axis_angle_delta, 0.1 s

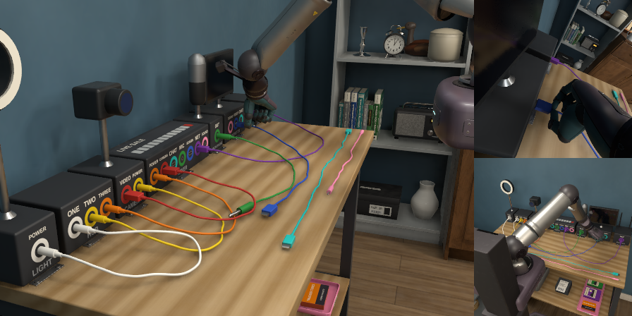R 627 -280 829, 24 -2 -97, -13 -99 -1, 0, tips 14 39 106, 19 54 108, 7 45 63, -10 42 56, -22 42 51. Base. Camera 183 998 1196, 33 -89 -32, -94 -35 0

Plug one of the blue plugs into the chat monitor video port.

position: 1.1 0.3 0.3; rotation: 0.08 -0.70 0.71 0.6; thumb: 0.6 1.8 -1.1; index: 0.4 -1.7 -1.1; middle: 0.0 0.0 0.0; ring: 0.0 -0.1 0.0; little: 0.0 0.0 0.0
base: 0.0 0.0 0.0
